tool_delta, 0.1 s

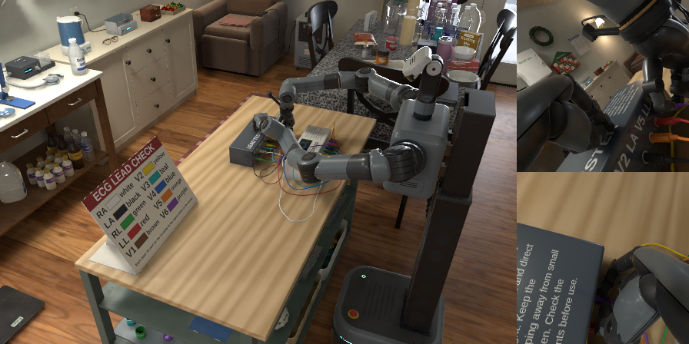R 87 1100 1904, -43 85 -29, 54 50 67, 0, tips 15 35 106, 25 55 109, 6 45 63, -14 43 56. L 12 1032 1827, -16 85 50, 25 53 -81, 0, tips 14 -49 120, 24 -52 125, 6 -56 126, -13 -51 121. Base. Camera 1129, 0 57 82, 100 0 0

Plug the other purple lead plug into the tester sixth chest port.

R499500502501500499500t500499500i500501500m500500501r500500500 L499505515498501500500t504496499i499508497m500507497r500500500 B500500501
